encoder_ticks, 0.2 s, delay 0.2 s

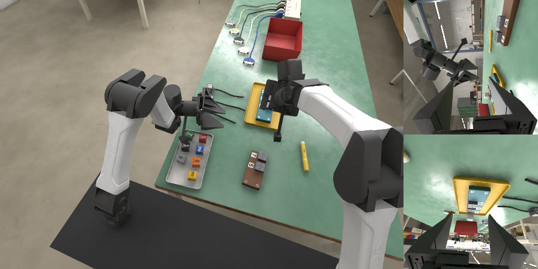R joints 27 43 68 32 104 19, 572 -65 104, 63 5 -77, -7 100 1, 75. L joints 2 46 123 -82 18 95, 452 108 123, 27 -96 2, -3 -2 -100, 75. Camera 20 24 693, 51 19 -84, 34 -94 0
2361,2535,2822,2413,3236,2265,75,2076,2570,3448,1116,2253,3126,75

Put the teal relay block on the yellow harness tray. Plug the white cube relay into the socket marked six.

2361,2693,2633,2448,3232,2267,75,2076,2570,3448,1116,2253,3126,75
